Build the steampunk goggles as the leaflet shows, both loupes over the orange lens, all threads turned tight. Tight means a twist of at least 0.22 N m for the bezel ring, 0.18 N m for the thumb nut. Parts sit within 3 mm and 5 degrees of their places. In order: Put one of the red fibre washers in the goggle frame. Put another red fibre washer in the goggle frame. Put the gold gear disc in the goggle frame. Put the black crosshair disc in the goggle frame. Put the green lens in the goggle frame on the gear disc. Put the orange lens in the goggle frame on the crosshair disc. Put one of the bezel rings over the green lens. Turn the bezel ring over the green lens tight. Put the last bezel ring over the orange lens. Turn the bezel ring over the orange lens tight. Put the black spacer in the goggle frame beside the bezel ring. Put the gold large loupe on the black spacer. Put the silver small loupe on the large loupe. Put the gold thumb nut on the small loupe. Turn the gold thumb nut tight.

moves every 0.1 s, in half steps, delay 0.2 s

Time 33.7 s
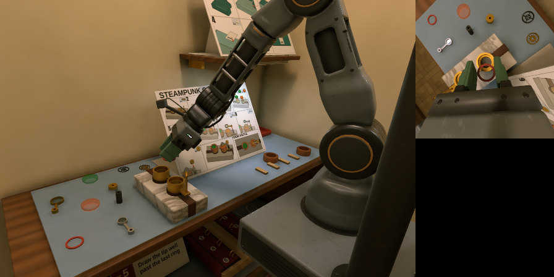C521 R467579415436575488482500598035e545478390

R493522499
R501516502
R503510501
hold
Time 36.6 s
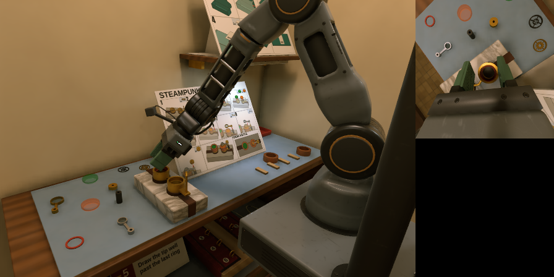C521 R462582411437576486478500598046e541480391

R426526391497472503500
R428534390498474501500
R428534390498476501500
R427532393498476501500
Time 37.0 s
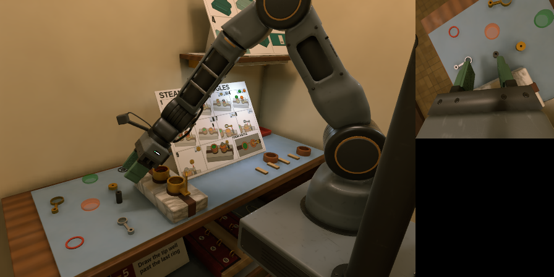C521 R447586391439574473461501592046e529486386

R431530397501478502500
R440528406501480502500
R458528427501484502500
R473530451499490503500
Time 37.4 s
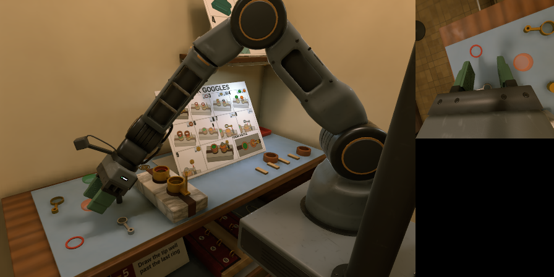C521 R433593370444575464446501584046e517496379

R487530477
R495524494
R498514501
R500508500
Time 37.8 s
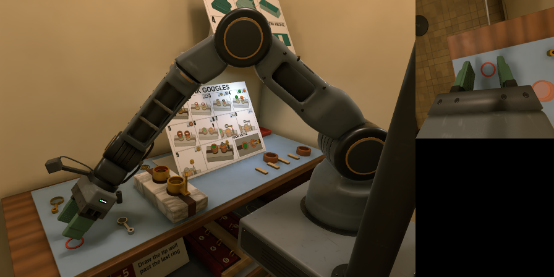C521 R427599361446574460441501581046e512501376

hold
hold
hold
R496512500
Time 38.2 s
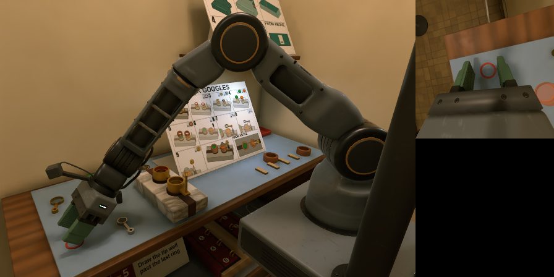C521 R427600361446574460441501581046e512502376

R491522500502500499500
R493524499
R499518498
R500510500
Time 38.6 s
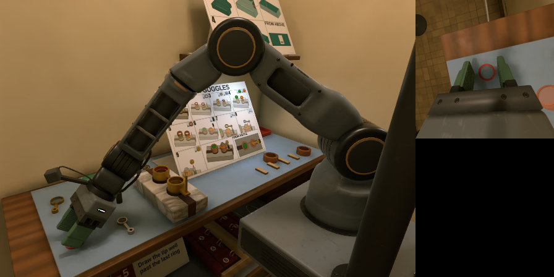C521 R426604361446574461441500581046e510504376

hold
hold
R500504500500500500486
hold
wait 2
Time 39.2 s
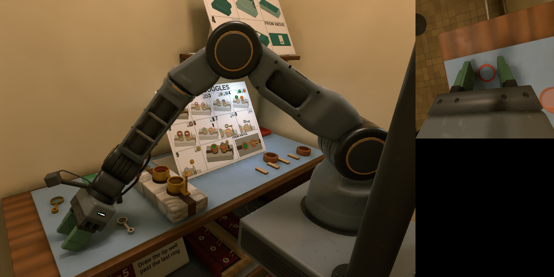C521 R426605360446574460441500581046e509505376

hold
hold
hold
hold
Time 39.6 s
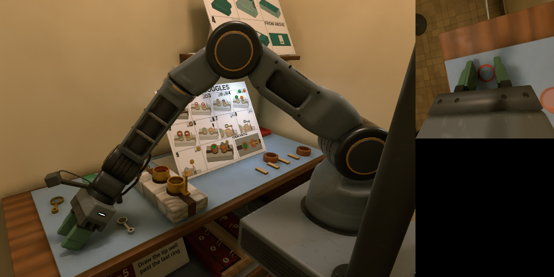C521 R426605360446574460441501581036e509505376

R499490503
R502474505
R522456523500502500500
R548448544499506498500
R573444564497508499500
R589444574497508497500
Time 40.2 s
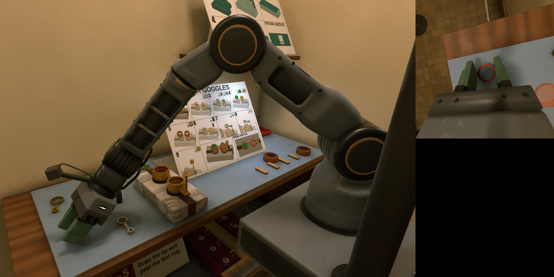C521 R429599364446574461442501582035e515498378

R595440578497508497500
R595436578497510497500
R595442578497512499500
R597452579499514498500
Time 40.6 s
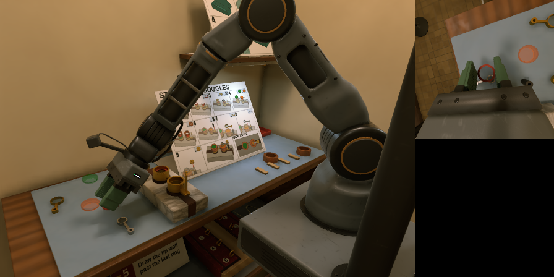C521 R447586378444574463447503585035e531484384

R598472576502514499500
R596492566504514500500
R578512550505512502500
R556522532505508502500
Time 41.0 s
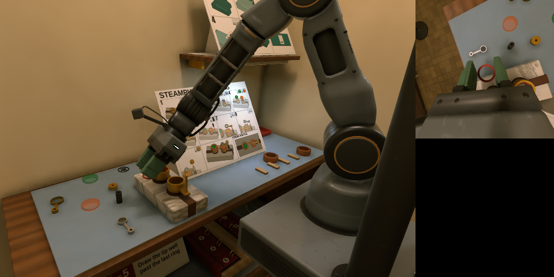C521 R470578395440574469457503590035e548476386

R529526515
R510524507
R501518502
R500510500
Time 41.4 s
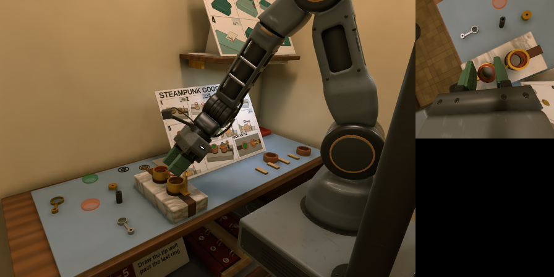C521 R478583399438574473461500592035e549476388

hold
hold
hold
R500500500
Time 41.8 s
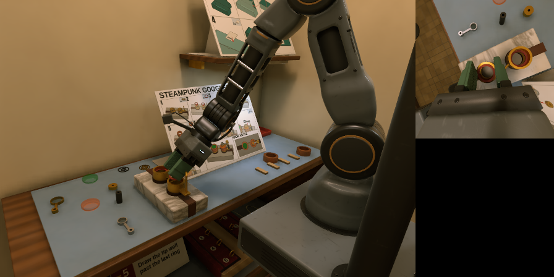C521 R478584399438574473461500592035e548477388

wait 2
R500506500
R499512498
R499512498
R500510500
hold
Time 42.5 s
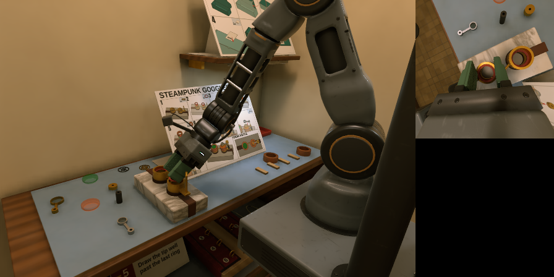C521 R477586399438574473461500592035e547477389

hold
R500500500
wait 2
R500498500
R502496499
hold
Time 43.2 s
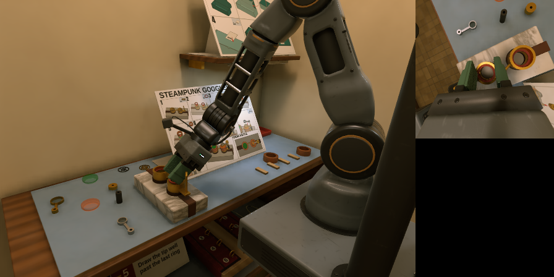C521 R478586399438574473461500592035e546478389

R500502500
hold
hold
hold
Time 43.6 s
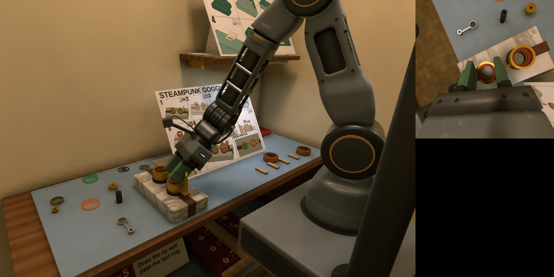C521 R478586399438574473461500592035e546478389

R500500500499500498508
hold
hold
hold
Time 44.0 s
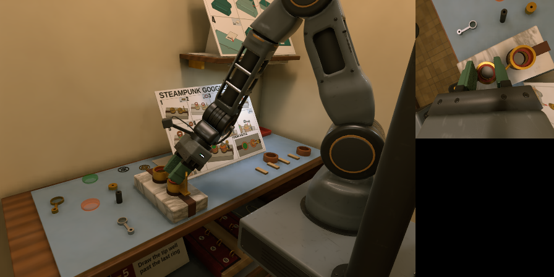C521 R478586399439574473461501592035e546478389

R500496500
R501482502
R501464502
R502450499
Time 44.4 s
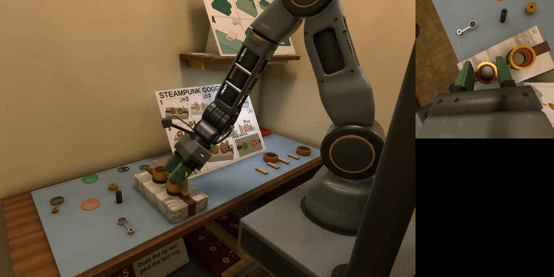C521 R478585399439574473461501592043e547477389

R496444502500504500500
R472460521502520499500
R447480544503538497500
R429502561503552492500
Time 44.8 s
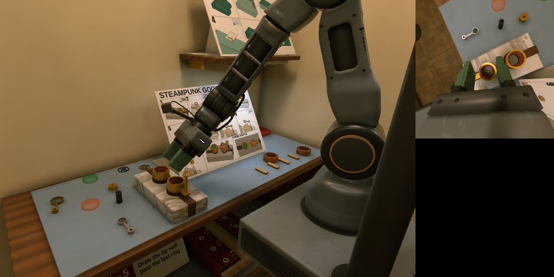C521 R476575401437575477466500594043e554474384

R423514568503560492500
R425524572505564496500
R427528571504566498500
R432534573504568498500
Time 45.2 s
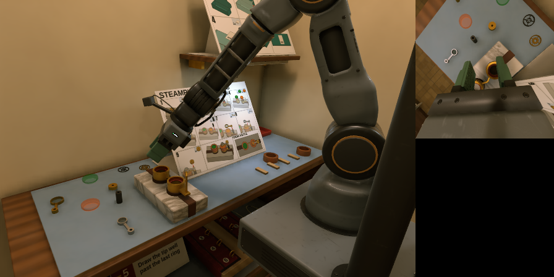C521 R461577415438578505506499600043e544478387

R432538577507570501500
R438544585509572505500
R446546593509574509500
R469550602508574512500
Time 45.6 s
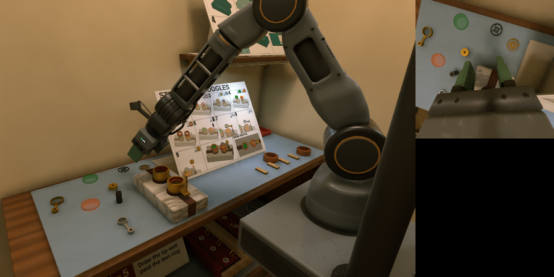C521 R447586431448577537553495585043e528488390

R495550601505568511500
R516542583500554511500
R525532559499538507500
R519526533499520503500
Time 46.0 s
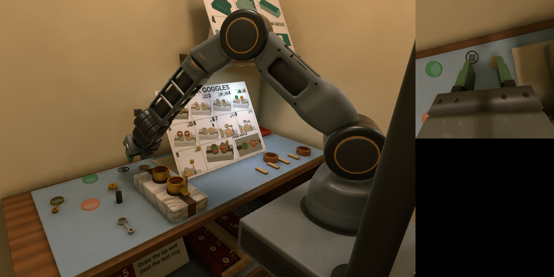C521 R444595450466572560586498552043e517501396

R508524512
R501516502
R502510499
hold
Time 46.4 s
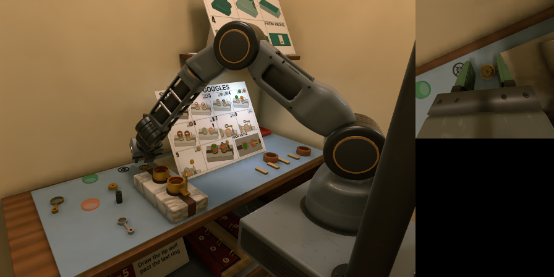C521 R446600455470572562590499544043e515504399

hold
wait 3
R499510503500500500503
R498522505
R497524503
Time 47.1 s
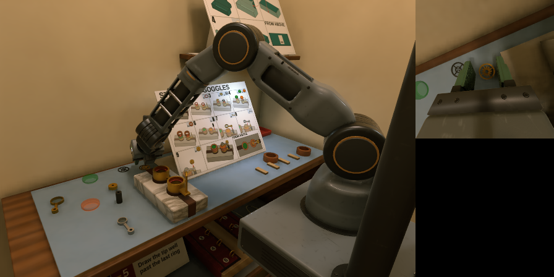C521 R447601455470572562590499544043e515505399

R498518501
R500508500
hold
hold
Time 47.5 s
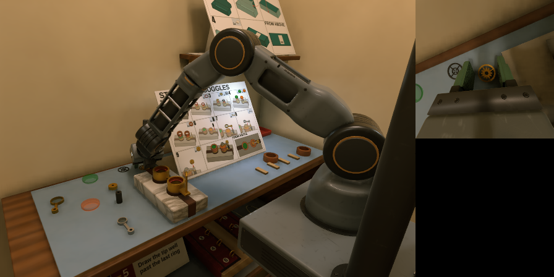C521 R446605455470572562590499544046e513507400

hold
hold
R500502500500500500486
hold
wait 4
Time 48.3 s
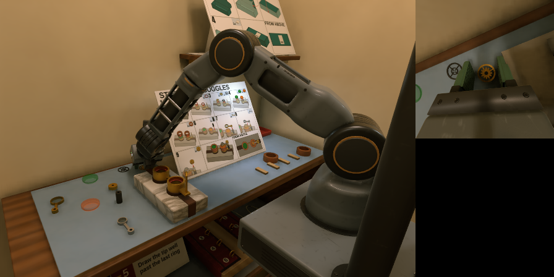C521 R446605455470572562590499544038e513507400

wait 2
R501488502
R498472496500502500500
R493454475504508498500
R489442448505514496500
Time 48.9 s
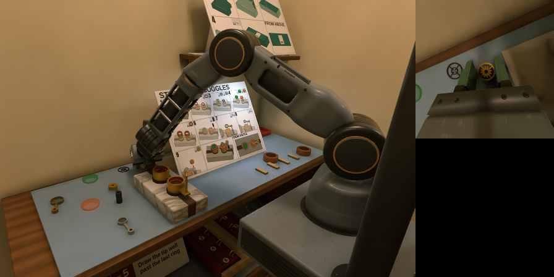C521 R446603455470572562590499544036e514506399

R505428429506514495500
R529418423505512498500
R553424419503512503500
R567440415500512504500
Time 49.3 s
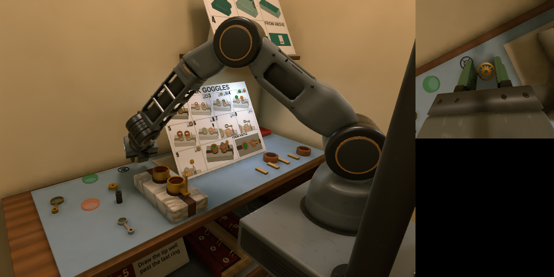C521 R446591444477570567593496536036e518497389

R574462416495510502500
R573480423494510501500
R559500442494510501500
R543514459
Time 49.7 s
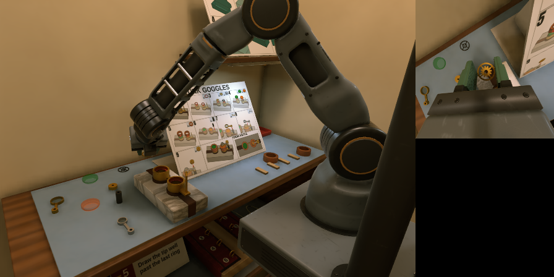C521 R460579427480570568596498529036e530484380

R523522478497504499500
R507522492
R500518500
R501510502
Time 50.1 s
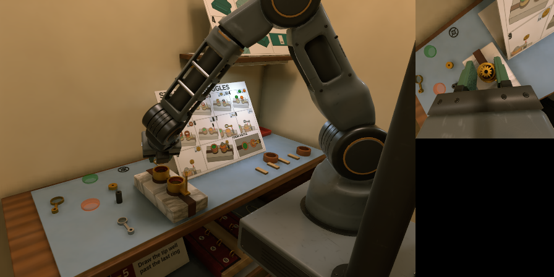C521 R468582419483572567597499525036e531484378

hold
R500500500
hold
hold
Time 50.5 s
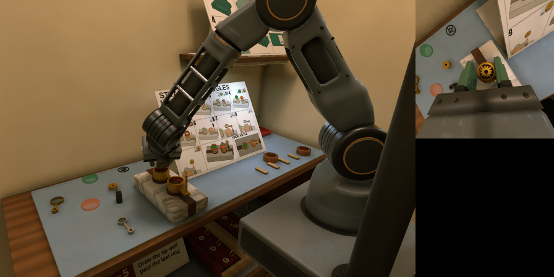C521 R467584419483572567597499525036e530484378

hold
R500500500500502500500
R502502499500506500500
R502502499500510500500
R502502499500510500500
R500502500500508500500
R502502499500508500500
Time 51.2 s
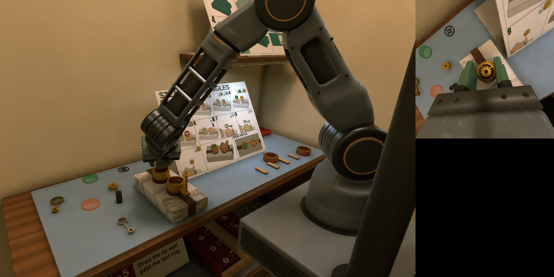C521 R468584419487572568598499520036e529485378

R502502499500508500500
R502502499500508500500
R500502500500508500500
R499504498500508500500
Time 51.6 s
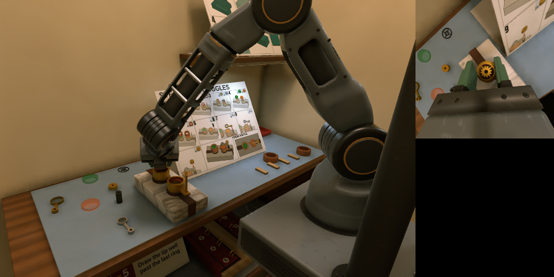C521 R468585419491572569599499515036e528486378

R502508499500506500500
R502510499500504500500
hold
hold
